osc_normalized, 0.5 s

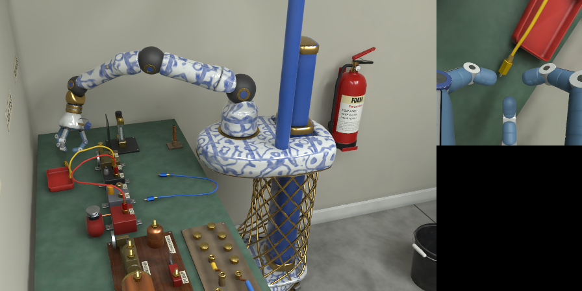R 708 -81 876, 25 36 -90, 94 14 32, 35, tips 0 -25 133, 22 13 133, -22 13 132. Base. Camera 505 1517 1750, -21 -85 -48, -97 22 2

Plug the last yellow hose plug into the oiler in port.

[0.076, 0.120, -0.254, 0.032, 0.004, 0.031, 0.54, 0.000, -0.009, 0.000, 0.002, 0.002, 0.007, -0.003, 0.001, 0.007, 0.000, 0.000, 0.000]
